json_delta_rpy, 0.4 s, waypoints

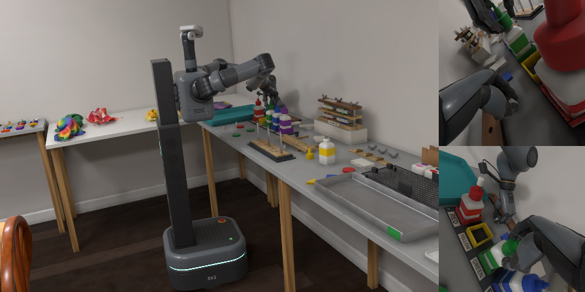R 515 141 130, 1 -1 -100, 82 57 0, 41, tips 16 18 123, 26 76 124, 6 76 124, -13 40 62. L 600 282 19, 1 0 -100, -14 99 0, 5, tips 16 -36 123, 24 -57 125, 6 -58 125, -14 -42 57. Base. Camera -245 -2224 669, 17 94 -29, 97 -21 -10

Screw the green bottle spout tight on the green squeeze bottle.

{"right": {"position": {"x": 1.6, "y": -1.9, "z": 0.8}, "rotation": {"roll": -0.1, "pitch": 0.3, "yaw": 36.0}, "grip": 0.44, "thumb": {"thumb_x": -0.6, "thumb_y": -0.8, "thumb_z": 0.0}, "index": {"index_x": -0.3, "index_y": 0.4, "index_z": 0.0}, "middle": {"middle_x": 0.0, "middle_y": 0.3, "middle_z": 0.0}, "ring": {"ring_x": -0.1, "ring_y": 0.2, "ring_z": 4.0}}, "left": {"position": {"x": 0.0, "y": 0.4, "z": 0.1}, "grip": 0.00, "thumb": {"thumb_x": 0.9, "thumb_y": -8.9, "thumb_z": -2.8}, "index": {"index_x": 0.0, "index_y": 5.1, "index_z": -1.6}, "middle": {"middle_x": 0.0, "middle_y": 4.6, "middle_z": -1.8}, "ring": {"ring_x": 0.2, "ring_y": 0.7, "ring_z": 0.5}}}
